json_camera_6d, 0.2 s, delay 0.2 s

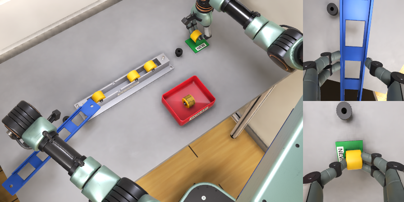R 171 -251 1312, -3 43 90, -57 -75 33, 23, tips 0 -19 143, 12 21 146, -12 22 146. L -302 136 1047, 0 39 92, 77 59 -25, 41, tips 0 28 144, 12 -30 146, -12 -30 146. Base. Camera 1127, 3 -43 -90
{"right": {"position": [0.171, -0.251, 1.312], "rotation": [-0.820, 0.505, -0.269, -0.571, -0.749, 0.335], "gripper": 0.023, "thumb": [0.000, -0.019, 0.143], "index": [0.012, 0.021, 0.146], "middle": [-0.012, 0.022, 0.146]}, "left": {"position": [-0.302, 0.136, 1.047], "rotation": [0.640, -0.708, 0.298, 0.768, 0.588, -0.252], "gripper": 0.041, "thumb": [0.000, 0.028, 0.144], "index": [0.012, -0.030, 0.146], "middle": [-0.012, -0.030, 0.146]}, "base": [0.000, 0.000, 0.000]}

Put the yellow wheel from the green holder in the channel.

{"right": {"position": [0.171, -0.260, 1.292], "rotation": [-0.820, 0.504, -0.269, -0.571, -0.749, 0.336], "gripper": 0.008, "thumb": [0.000, 0.018, 0.120], "index": [0.012, -0.013, 0.129], "middle": [-0.012, -0.013, 0.129]}, "left": {"position": [-0.302, 0.135, 1.047], "rotation": [0.640, -0.709, 0.297, 0.768, 0.588, -0.252], "gripper": 0.026, "thumb": [0.000, -0.011, 0.125], "index": [0.012, 0.005, 0.132], "middle": [-0.012, 0.006, 0.132]}, "base": [0.000, 0.000, 0.000]}
